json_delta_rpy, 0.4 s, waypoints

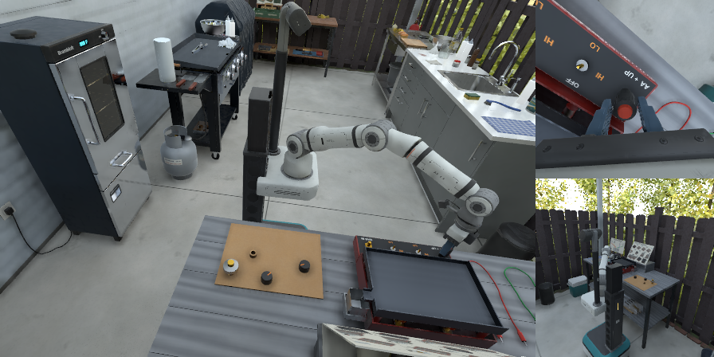R 580 -488 956, 0 -1 -100, 76 65 0, 38. Base. Camera -45 -1158 1726, -3 78 -63, 99 9 7

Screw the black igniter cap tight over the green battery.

{"arm": {"position": {"x": 0.0, "y": 0.0, "z": -0.6}, "rotation": {"roll": 0.0, "pitch": 0.8, "yaw": 53.5}}}
